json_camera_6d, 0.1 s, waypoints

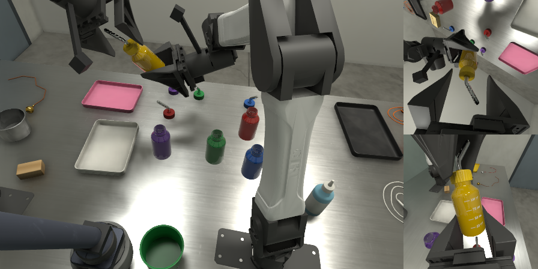R -127 -153 600, -94 28 18, -16 -86 49, 43. L -157 -179 537, 48 12 87, -87 16 46, 75. Camera 527, 4 -67 -74
{"right": {"position": [-0.127, -0.153, 0.600], "rotation": [-0.290, -0.431, -0.854, -0.158, -0.859, 0.487], "gripper": 0.043}, "left": {"position": [-0.157, -0.179, 0.537], "rotation": [0.080, 0.980, -0.180, -0.875, 0.156, 0.459], "gripper": 0.075}}

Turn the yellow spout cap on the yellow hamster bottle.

{"right": {"position": [-0.127, -0.153, 0.599], "rotation": [-0.287, -0.433, -0.854, -0.156, -0.859, 0.488], "gripper": 0.038}, "left": {"position": [-0.159, -0.181, 0.539], "rotation": [-0.086, 0.993, -0.087, -0.852, -0.028, 0.523], "gripper": 0.074}}
